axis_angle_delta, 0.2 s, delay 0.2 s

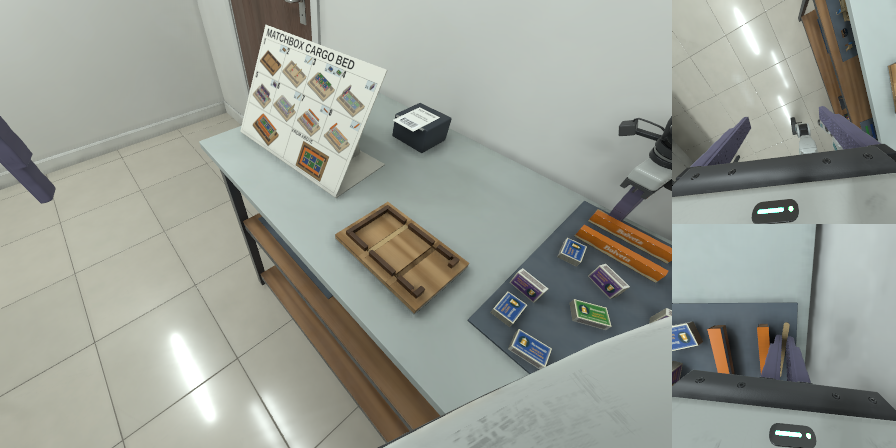R 347 -790 21, 2 -12 -99, 15 -98 12, 9. L 492 239 307, 0 0 -100, 0 -100 0, 128. Base. Head -22 48. Camera 143 -29 526, 62 -25 -74, -37 -93 0

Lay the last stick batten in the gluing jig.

right position: 0.0 0.7 5.3; rotation: -0.07 -0.04 1.00 0.5; gripper: 0.8
head: -0.1 0.0
